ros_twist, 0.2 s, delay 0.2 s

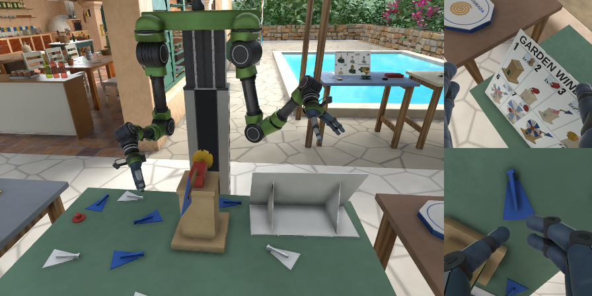R 486 -196 146, 17 16 -97, -84 -50 -23, 17, tips 0 -18 146, 12 17 147, -12 17 146. L 380 562 360, 54 50 -68, 72 -69 6, 126, tips 0 75 145, 12 -74 147, -12 -74 147. Base. Camera 1417 260 797, -89 -11 -44, -11 99 -2

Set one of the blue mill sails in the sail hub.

right_twist: {linear: {x: 0.040, y: 0.015, z: -0.130}, angular: {x: -0.22, y: 0.19, z: 0.05}}
right_gripper: {position: 0.018}
right_thumb: {thumb_x: 0.000, thumb_y: 0.000, thumb_z: 0.000}
right_index: {index_x: 0.000, index_y: 0.000, index_z: 0.000}
right_middle: {middle_x: 0.000, middle_y: 0.000, middle_z: 0.000}
left_twist: {linear: {x: 0.000, y: 0.000, z: 0.000}, angular: {x: 0.00, y: 0.00, z: 0.00}}
left_gripper: {position: 0.126}
left_thumb: {thumb_x: 0.000, thumb_y: 0.000, thumb_z: 0.000}
left_index: {index_x: 0.000, index_y: 0.000, index_z: 0.000}
left_middle: {middle_x: 0.000, middle_y: 0.000, middle_z: 0.000}
cmd_vel: {linear: {x: 0.000, y: 0.000}, angular: {z: 0.00}}
